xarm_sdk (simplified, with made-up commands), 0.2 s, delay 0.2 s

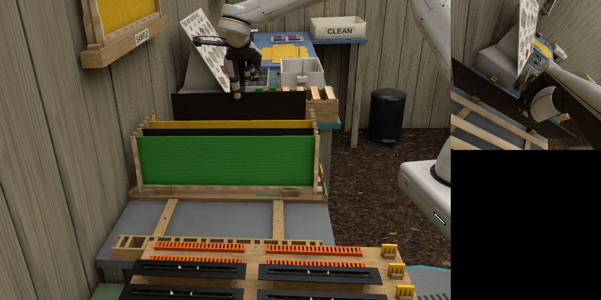R 584 -423 145, -2 -9 -100, -19 -98 9, 0, tips 21 56 176, 34 75 178, 8 75 177, -14 57 87, -29 57 78. Base. Camera 703 847 537, -5 -91 -42, -100 8 -5
arm.set_servo_cartesian([584.1, -423.3, 145.1, 174.9, 0.3, -11.1])
arm.set_gripper_position(0)
arm.move_thumb(21.1, 55.6, 176.0)
arm.move_index(34.1, 74.7, 177.5)
arm.move_middle(8.5, 74.9, 177.4)
arm.move_ring(-13.6, 57.2, 87.5)
arm.move_little(-29.4, 56.6, 78.0)
base.move(0.0, 0.0, 0.0)

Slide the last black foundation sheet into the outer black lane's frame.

arm.set_servo_cartesian([587.4, -404.2, 227.6, 174.9, 0.3, -11.1])
arm.move_thumb(23.1, 73.4, 169.7)
arm.move_index(31.9, 66.1, 174.1)
arm.move_middle(8.1, 67.4, 173.0)
arm.move_ring(-14.5, 58.0, 82.2)
arm.move_little(-29.6, 57.8, 73.9)
base.move(0.1, 0.1, 0.0)
